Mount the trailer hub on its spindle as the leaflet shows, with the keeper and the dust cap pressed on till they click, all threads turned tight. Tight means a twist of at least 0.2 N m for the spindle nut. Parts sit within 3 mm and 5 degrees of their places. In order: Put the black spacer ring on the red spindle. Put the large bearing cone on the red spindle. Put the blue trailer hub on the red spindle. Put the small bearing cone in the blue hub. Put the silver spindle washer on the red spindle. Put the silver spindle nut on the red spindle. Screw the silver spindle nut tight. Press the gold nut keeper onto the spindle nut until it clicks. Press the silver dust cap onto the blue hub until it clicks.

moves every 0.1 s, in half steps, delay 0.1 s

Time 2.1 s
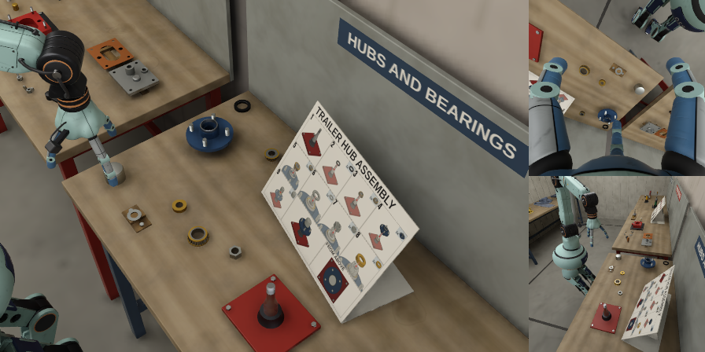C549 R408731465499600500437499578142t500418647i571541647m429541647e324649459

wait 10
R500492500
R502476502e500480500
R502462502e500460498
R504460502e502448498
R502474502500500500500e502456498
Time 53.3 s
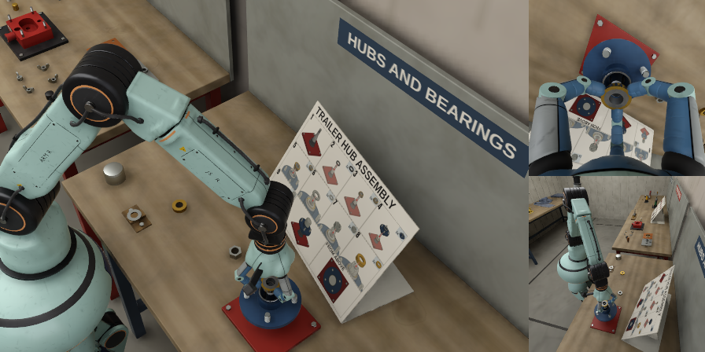C549 R498777416500600500444500583033t500474632i521512632m479512632e434659434

R500518500
R500518500
R500518500
hold
hold
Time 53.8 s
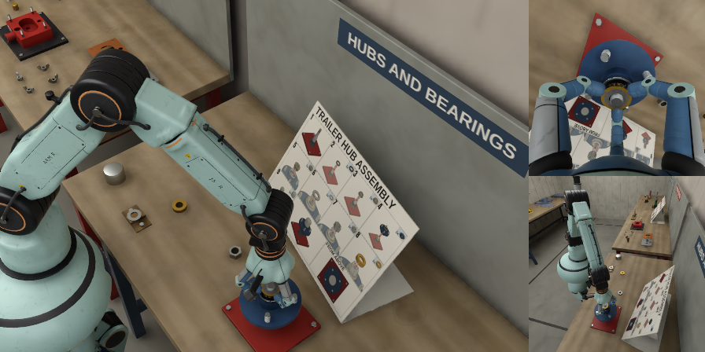C549 R498782416500600500444500583033t500474632i521512632m479512632e437661434

R500500500
hold
Rt500505498i494497498m506496497
R500498500t500502499i498499499m502499499
Rt500499500i501500500m499500500
R500498500t500497500i502501500m497501500
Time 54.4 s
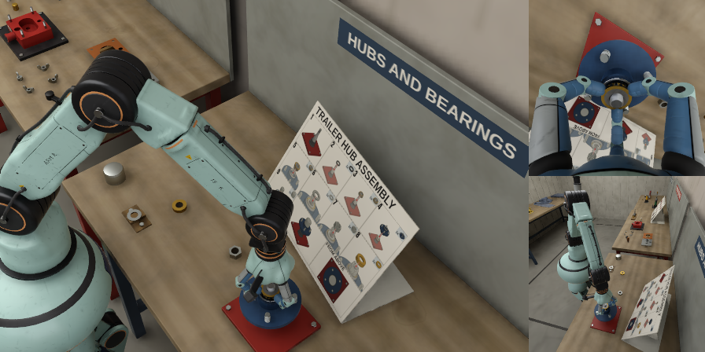C549 R498782416500600500444500583035t500474632i522513632m478513632e437661434

R500494500t500495501i504502500m496502500
R500474500t500491505i510506506m490506506
R500450500t500492505
R498434500t500496503i505503504m495503504
R498430500
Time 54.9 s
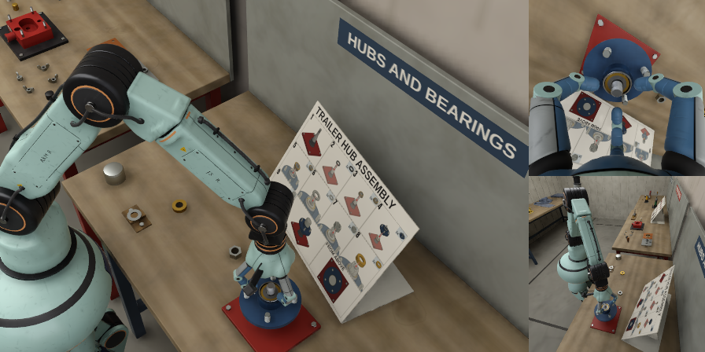C549 R498775416500600500444500583056t500464637i531518638m469518638e434658434

R500442500
R502458500
R502478500
Rt500499501
R500500500
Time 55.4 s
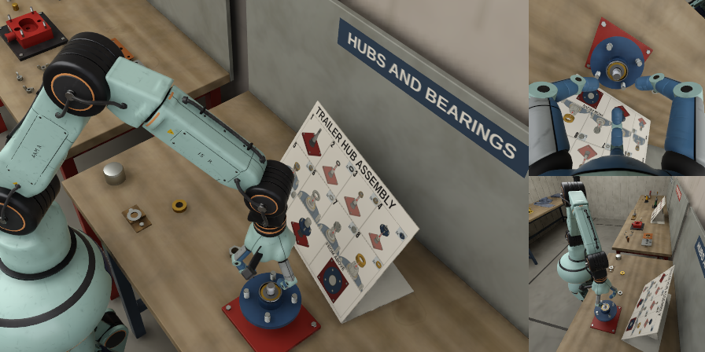C549 R498763416500600500444500583056t500464637i532518638m468518638e428654436

hold
B499500500
B491497500
B477491500
B463485500
B455482499
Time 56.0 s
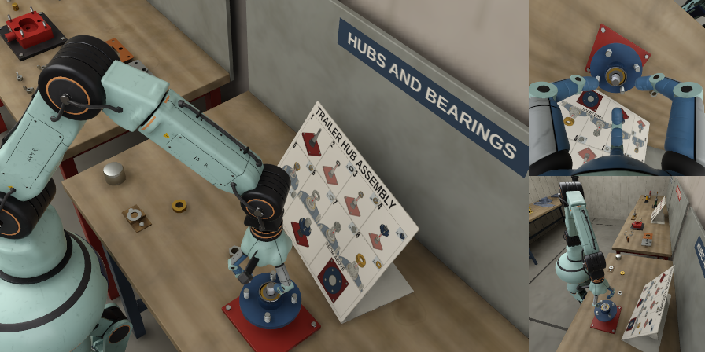C549 R495763412500600500444500583057t500463638i532518638m468518638e425654432

B456483499
B466486500
B481492500
hold
hold
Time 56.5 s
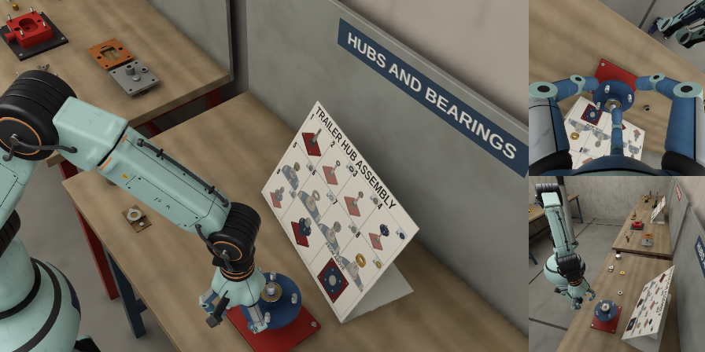C549 R484763393500600501444500583057t500463638i532518638m468518638e414654414

hold
hold
hold
hold
hold
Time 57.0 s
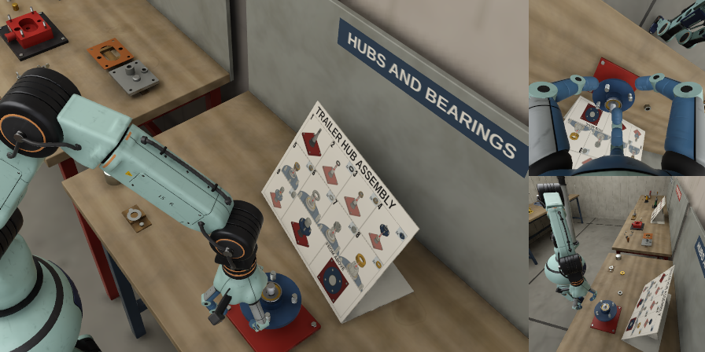C549 R485763394500600500444500583057t500463638i532518638m468518638e415654414

R488506518t500502498i496498495m504497495
R471512535t500505495i497498497m503498497
R455518557t500507497i493496498m508496498
R445524571t500500499i499499498m501499498
R441528579t500502499i499499499m501499499
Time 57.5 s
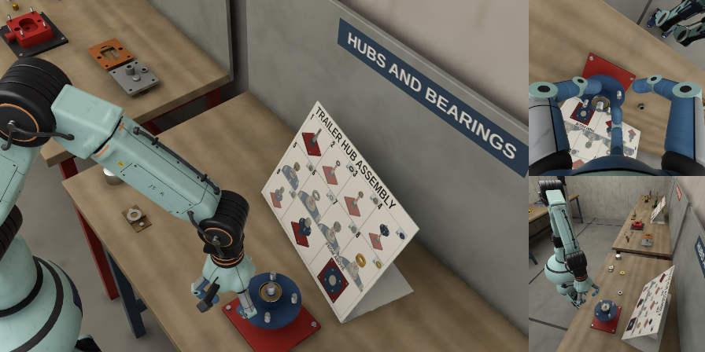C549 R478766404500600500444500583045t500469634i526515635m474515635e411652417

R438528583t500506499i490494493m510494493
R437528581t500500499i501501499m499501499
R434528583t500498499
R436528583
R439530581
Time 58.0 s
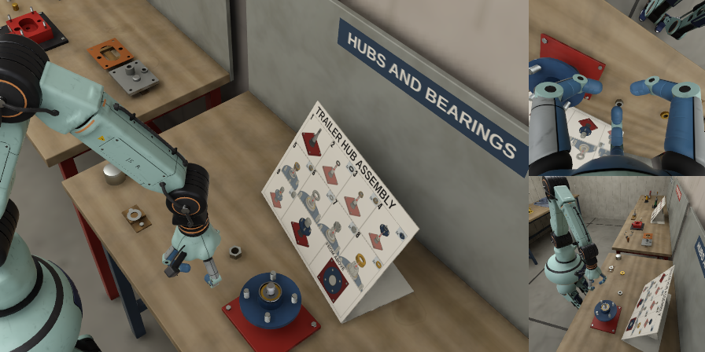C549 R461774426500600499444501583044t500469633i526515632m474515632e403647426

R439530581
R438530583
R436530583
R437530581
R439532581
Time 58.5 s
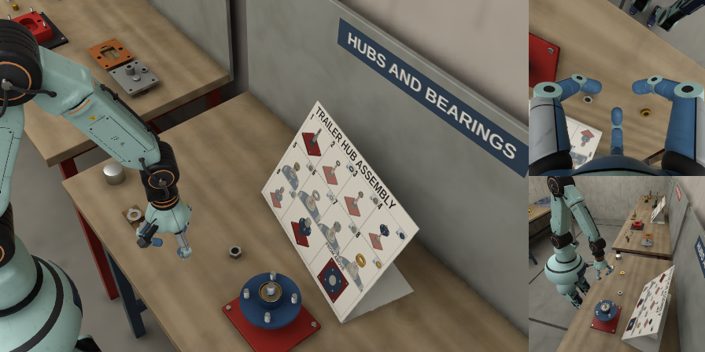C549 R444782448500600499444501583047t500468633i527516632m473516632e399647434

R438532583
R438532583
R439534581
R439536581
R439536581
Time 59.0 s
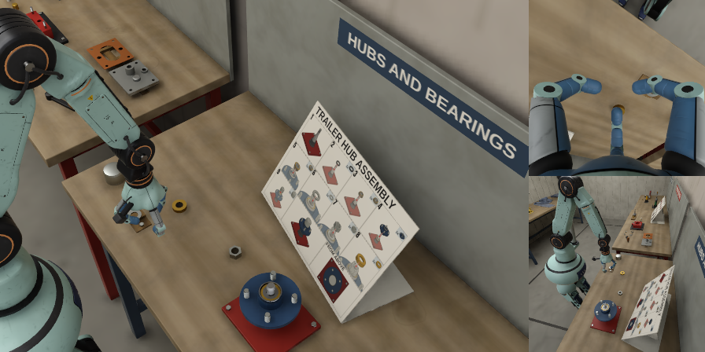C549 R427791470501600498444502583047t500468633i527516632m473516632e398650446

R445536573504500502500
R455534561
R467532545
R479526530
R490514514
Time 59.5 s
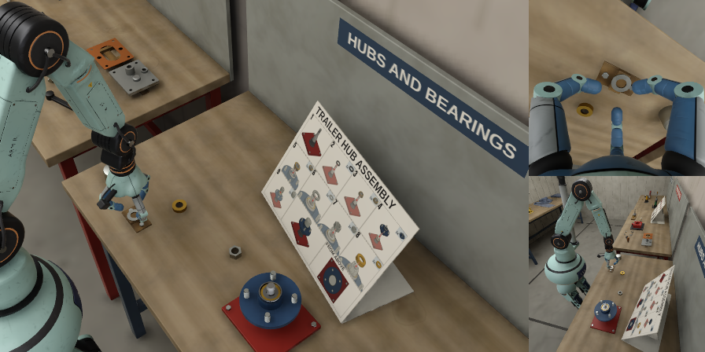C549 R415800487500600499444501583047t500468633i527516632m473516632e398656461

hold
hold
hold
R500516498
R500530496
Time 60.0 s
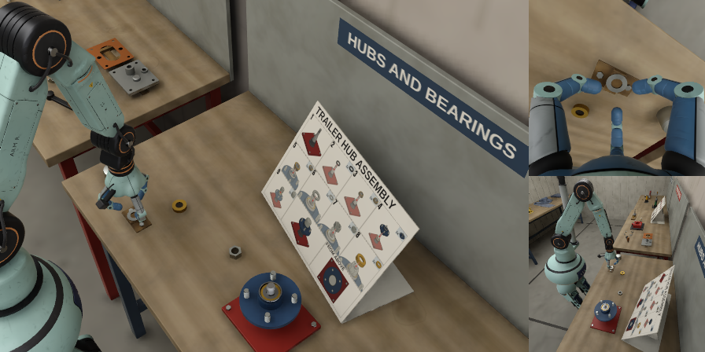C549 R414802488500600500445500583047t500468633i527516632m473516632e398657463

R500532498
R500524500
R498516500
R500510498
R500506500
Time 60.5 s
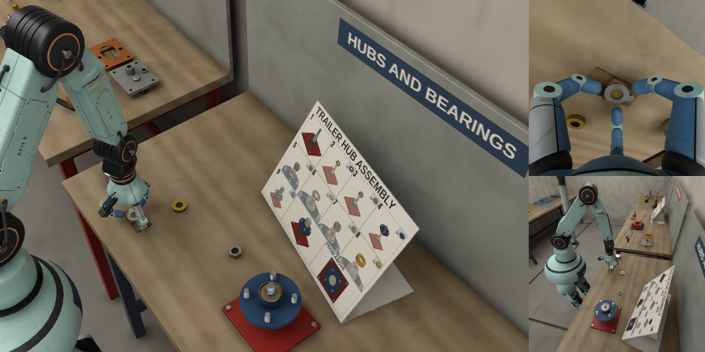C549 R414809487500600500444500583047t500468633i527516632m473516632e402662468

R500502500
hold
hold
Rt500504500i496497500m504498501
hold
Ri496497500
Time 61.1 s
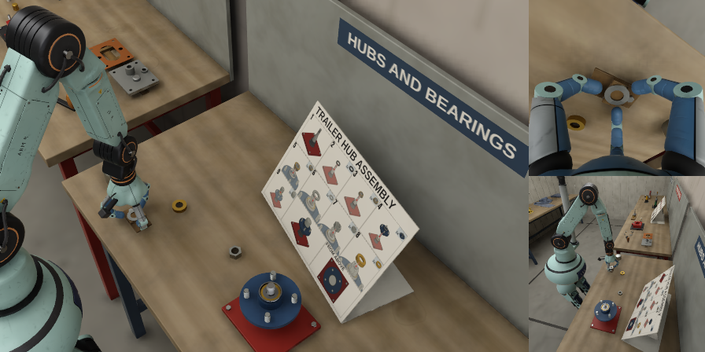C549 R414809487500600500444500583043t500470633i526515632m474515632e402662469

Rt500506500i496498500m504498500
Ri496498500m504498500
Ri496498500m504498500
Rt500503500i500501500m504498500
Rt500499500i498499499m501499500
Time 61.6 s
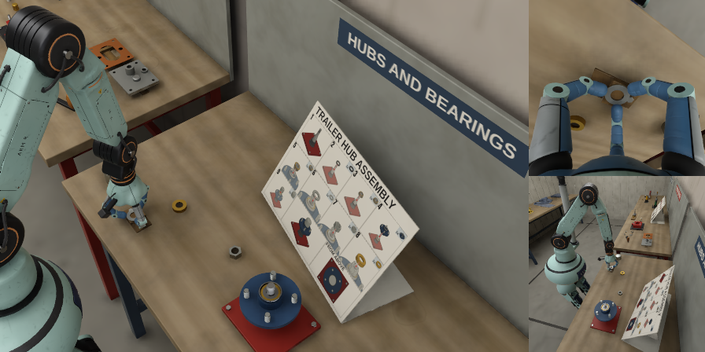C549 R414809487500600500444500583032t500477633i522512633m480512632e402662469

Rt500501498i495497497m503498498
hold
Rt500503498i493496496m505497497
Rt500503499i492495496
R502492500t500504499m505497498
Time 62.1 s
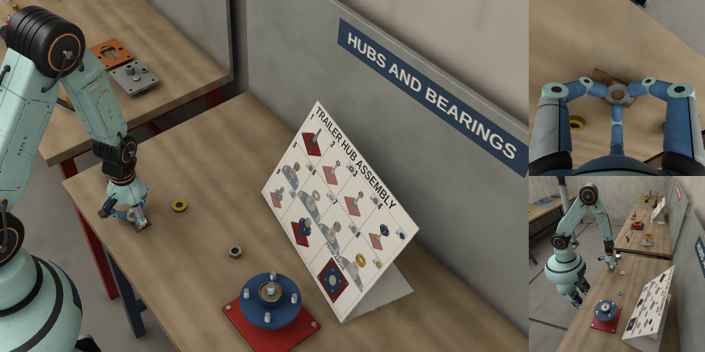C549 R414809487500600500444500583030t500477631i521512633m481511631e402662469

R504476498i491495495m506496497
R516462486t500505498
R539450469t500504498i494498497m505496497
R557446451
R569450441i494497497
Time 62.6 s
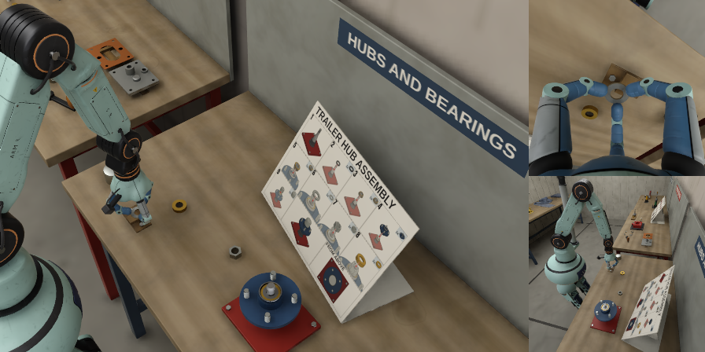C549 R420800483500600500444500583029t500477632i520511632m481511632e401657461

R573456437t500505497i493497496m506495496
R577458437t500506497i492496496m507495496
R579460435498500498500t500506496m508494495
R579462433
R579464433m507494495
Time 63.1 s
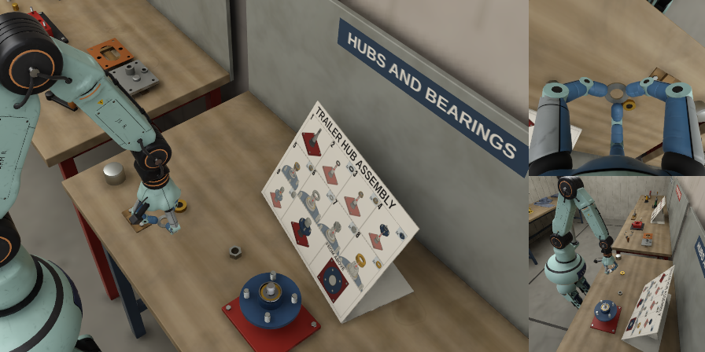C549 R440788466500600501444499583028t500477632i520511632m481511632e402650445

R579466433
R581466433
R579468433
R579470433496500500500
R579470433
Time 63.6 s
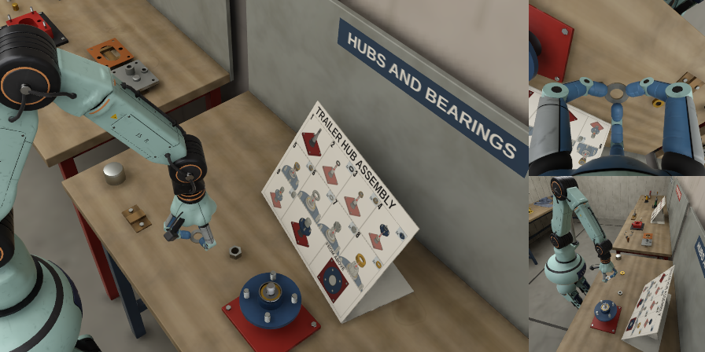C549 R461778447500600501444499583028t500477632i520511632m481511632e405650435

R579470433
R581470433
R581472433
R579472433
R575474437
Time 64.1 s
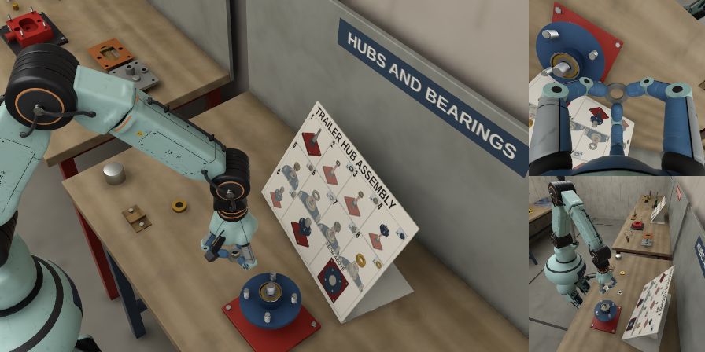C549 R483770429499600500444499583028t500477632i520511632m481511632e414653428

R567480445t500506497i492497497m506494496
R555486453t500506496i492497496m507493495
R539492467t500504498i494499498m504494497
R524496480
hold
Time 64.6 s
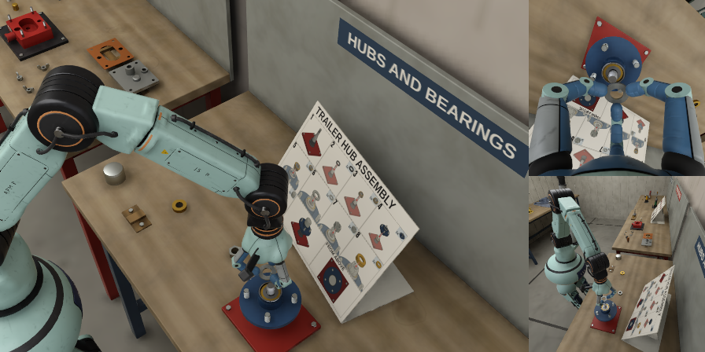C549 R497766417499600500444500583028t500477632i519511633m481510632e422659422

R502500498i495498497m505496497
hold
hold
R502518502
R502536502
R502542500i496496497
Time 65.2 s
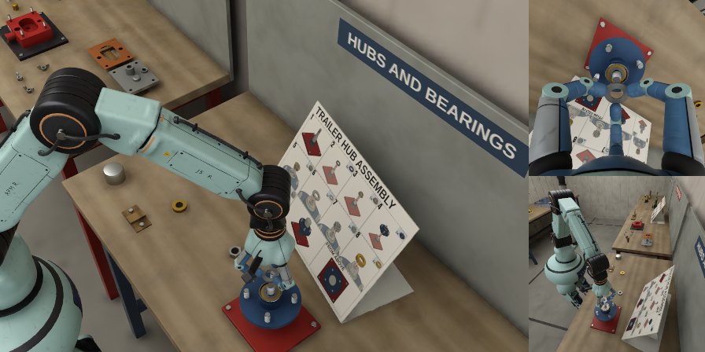C549 R498767416500600500444500583028t500477632i519512633m480509632e424661422

R500538500
R500530500
R500522500
R500518500
R498518500
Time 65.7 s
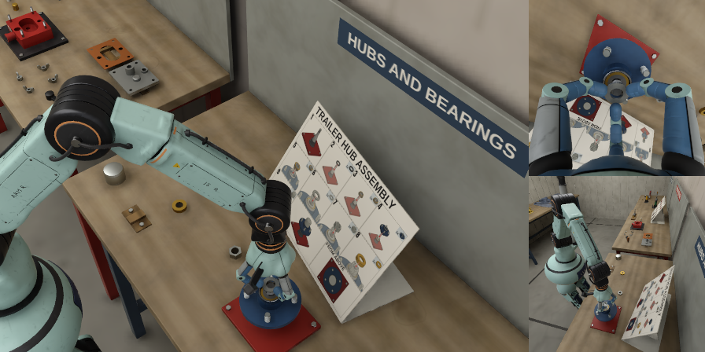C549 R499776416500600500444500583028t500477632i519512633m480509632e428664422

R500516500m506498497
R500516500
R500518500
R500516500
R500510500
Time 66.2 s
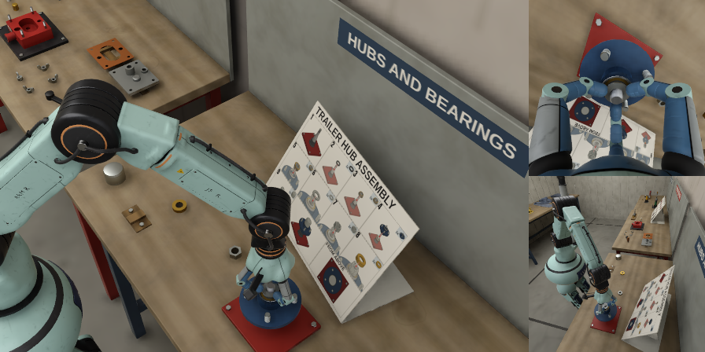C549 R498781416500600500444500583028t500477632i519512633m481509632e430666422

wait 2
Rt500502499i498498499m503499499
R500500500t500501500i499500500m501500500
R500498500t500498500i502501500m498501500
R500496500t500495500i504502500m496502500
R500480500t500491500i508504500m492505500
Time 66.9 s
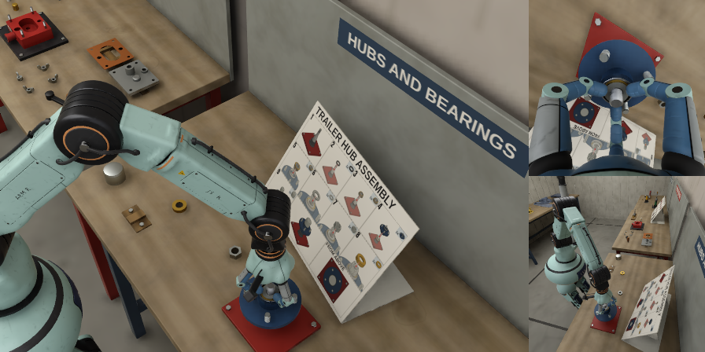C549 R498782416500600500444500583030t500476632i520512633m480510632e430666422

R500458502t500493500
R494436512m496504501
R485428528500498500500t500499500
R473458558
R463500581500498500500
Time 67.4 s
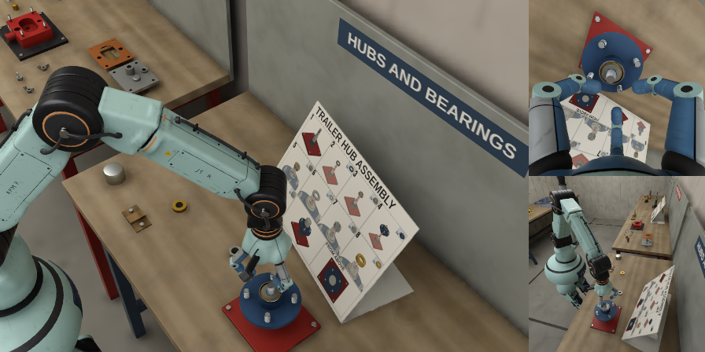C549 R496768421500600500444500583047t500468633i527516633m473515633e424660423

R458532589500496500500
R458546585
R463556579502496502500
R463564575
R465570571502498500500
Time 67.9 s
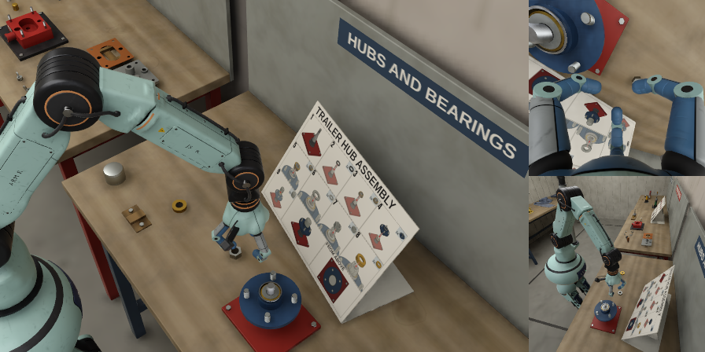C549 R485779444500600500441500581047t500468633i527516633m473515633e421659433

R469570567500496500500
R473570556500496500500
R479566542
R488554526
R494540514502498500500
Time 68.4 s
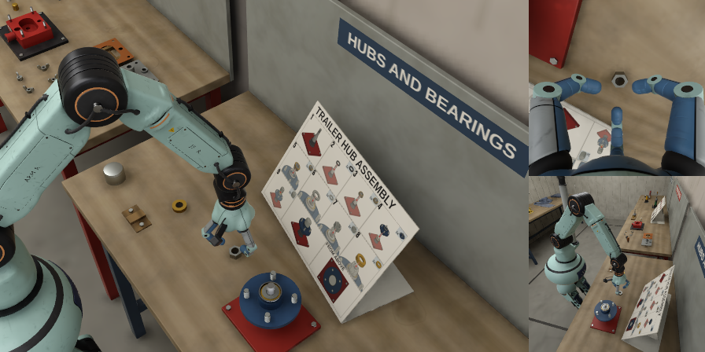C549 R478798459500600499439501580047t500468633i527516633m473515633e426666443

R498522504
hold
hold
hold
R498518498t500504500i496498500m505497500
R498536498
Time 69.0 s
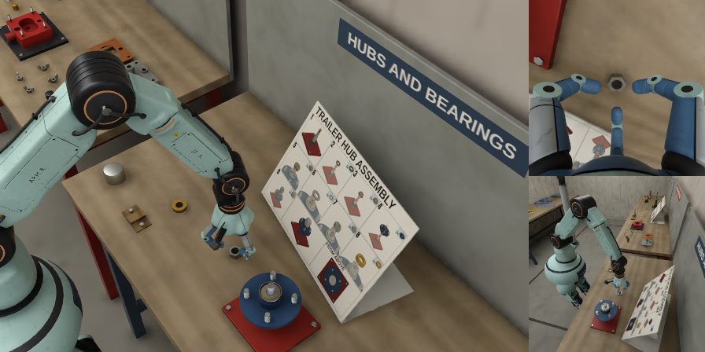C549 R478802460500600500439500579047t500468633i527516633m473515633e429669445

R500538500500502500500i495497500m505497500
R500530500t500506500i495497500m505497500
R500522500i495497500m505497500
R498514500t500505500i495497500m505497500
R500506500t500503500i495497500m505497500
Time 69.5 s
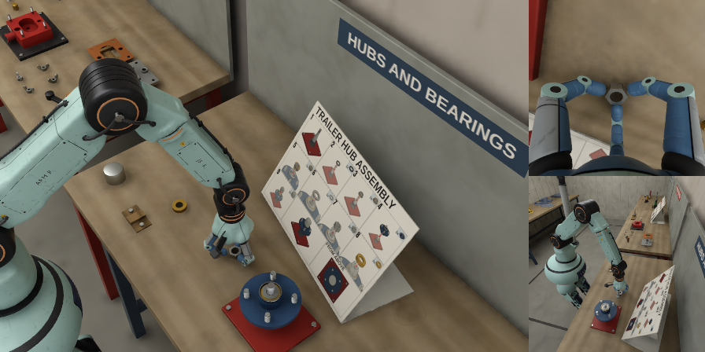C549 R478810459500600500440500580031t500476633i521512633m481511633e433675446

Rt500503500i495497500m505497500
Rt500499500i499499499m501499499
Rt500503497i494497495m506497495
Rt500507495i489494492m511494492
Rt500509494i487493490m513493490
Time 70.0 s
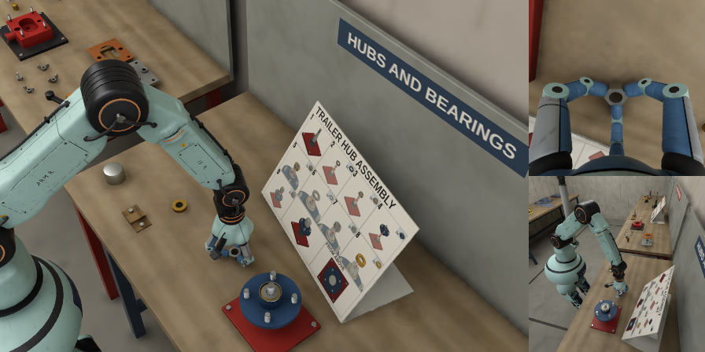C549 R478811459500600500440500580025t500477633i517510633m484509633e433675446

R500498500i487493492m513493492
R500484500t500508496m512493492
R500468498
R502444490500492500500i488493492
R508424482500482500500
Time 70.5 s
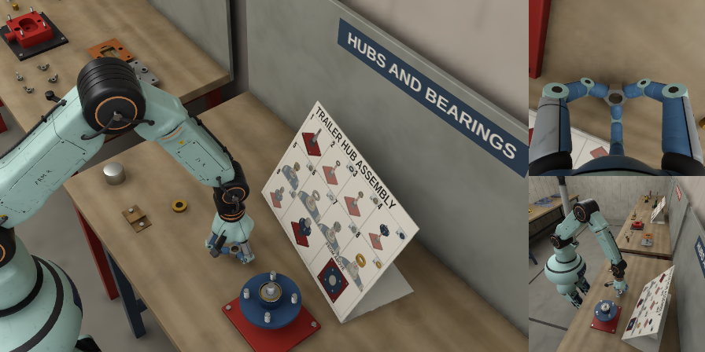C549 R478808459500600500440500580022t500478631i516509632m484508632e431673445

R517414466500476500500
R523416454500474500500
R527420442498474500500
R531428435498476500500
R535434429500476502500
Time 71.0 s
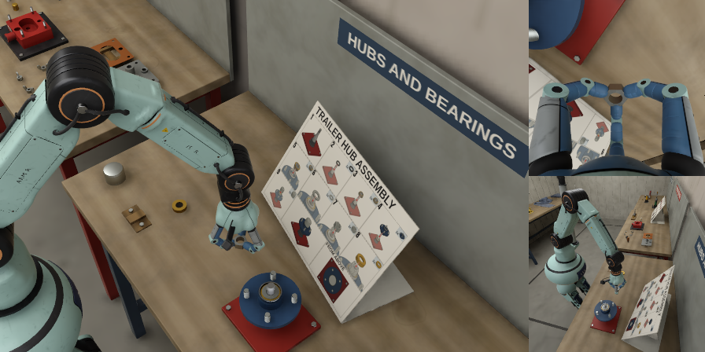C549 R482786449500600500424500565022t500478631i516509632m484508632e422661437

R537440425500474502500
R539446421498474500500
R537452421498476500500
R535460427498478500500
R531470435498480500500
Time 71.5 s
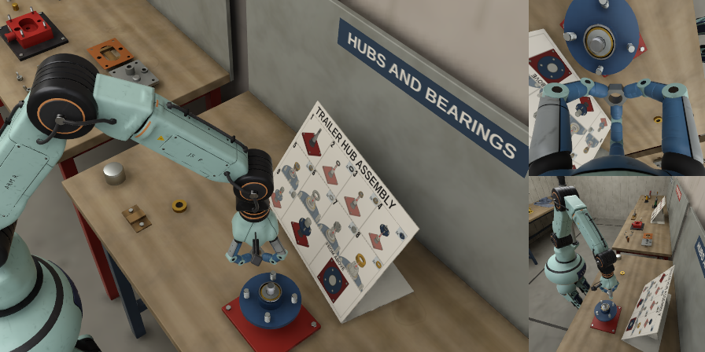C549 R492770429500600500411500545022t500478631i516509632m484508632e421658427

R523484450498486500500
R517492466500490500500
R510496482
hold
hold
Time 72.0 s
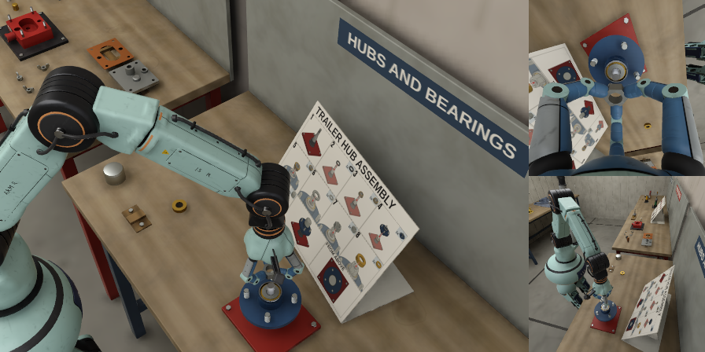C549 R498765417500600500406500534022t500478631i516509632m484508632e423660422

hold
R500520500498496500500
R500540498498494500500
R500546500500494500500
R500540500500494500500
